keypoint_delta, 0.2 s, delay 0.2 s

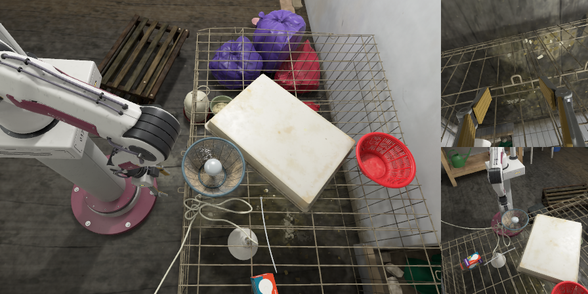R -151 1031 306, 40 91 -1, 2 0 100, 84. Camera 1510, 7 90 43, 100 -8 0

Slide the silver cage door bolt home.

R494490500
